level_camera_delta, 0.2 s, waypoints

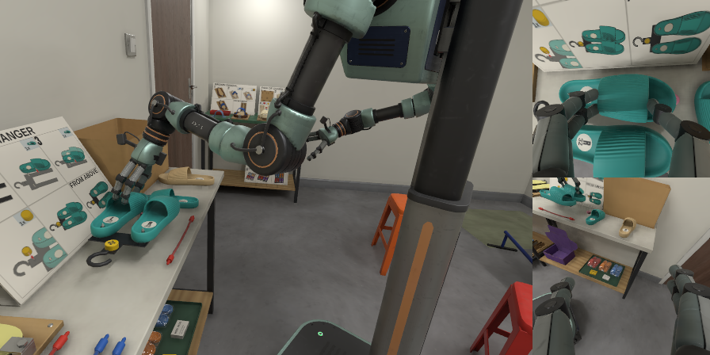R 164 287 1156, -85 49 -19, -33 -20 92, 126, tips 0 -75 146, 12 74 147, -12 74 147. L -323 319 699, -40 90 -19, 4 22 97, 64, tips 0 44 145, 12 -38 146, -12 -37 146. Base. Camera 430, 2 34 94, 100 -7 0

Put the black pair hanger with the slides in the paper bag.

R500500500i500500500m500500500 L489452492500500500485t500466492i500525495m500526494 B500500500
